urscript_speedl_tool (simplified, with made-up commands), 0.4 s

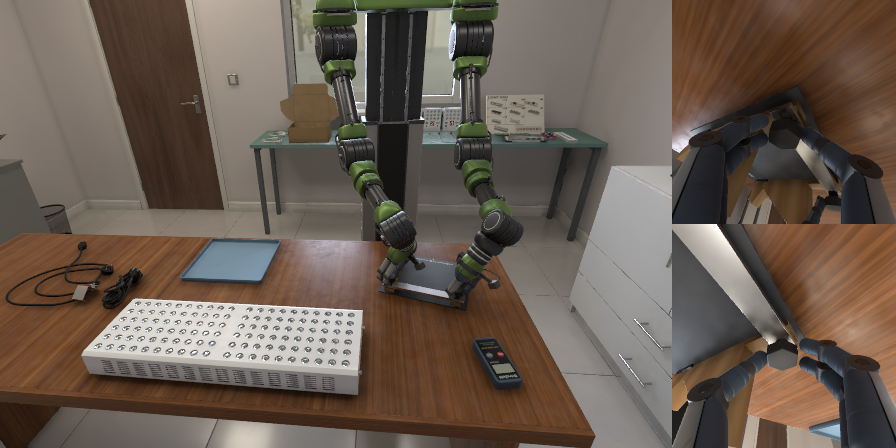R 147 649 924, -22 95 22, -71 0 -70, 34, tips 0 -26 146, 12 25 146, -12 24 147. L 334 653 849, -5 94 34, -82 16 -55, 34, tips 0 27 145, 12 -25 147, -12 -25 147. Base. Camera 704, -1 45 89, 100 3 0

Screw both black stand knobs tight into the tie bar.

right: speedl(in_tool([-0.002, 0.004, 0.000, 0.27, 0.01, 0.88]), a=5)
right: rq_move(200)
right: set_thumb([0.000, -0.006, 0.001])
right: set_index([0.000, -0.011, 0.000])
right: set_middle([0.000, -0.009, 0.000])
left: speedl(in_tool([0.001, 0.001, 0.000, 0.25, 0.12, 0.76]), a=5)
left: rq_move(199)
left: set_thumb([0.000, 0.004, 0.000])
left: set_index([0.000, 0.014, 0.000])
left: set_middle([0.000, 0.016, 0.000])
set_base([0.000, 0.000, 0.000])
